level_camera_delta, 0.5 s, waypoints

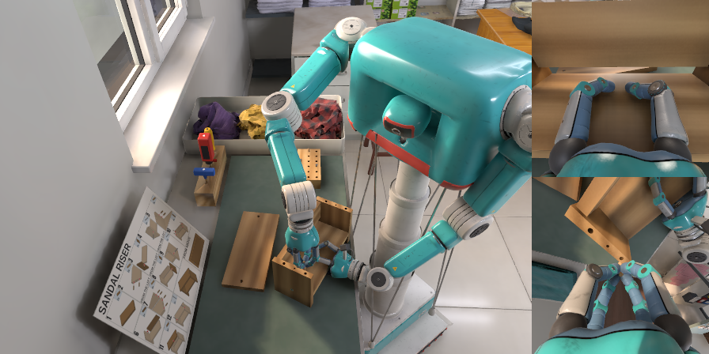R 39 883 621, 4 99 -14, 87 -11 -48, 3, tips 0 -8 123, 8 0 123, 0 8 123, -8 0 123. L 74 1032 753, -86 6 50, 32 -70 64, 19, tips 0 18 121, 19 0 123, 0 -14 122, -13 0 122. Base. Camera 1090, -5 68 73, 100 7 0

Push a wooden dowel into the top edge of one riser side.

R502509499500499500497t500509495i487500493m500486491r512500493 L500499500501500499485t499473482i459499462m498540460r539499458 B500500500
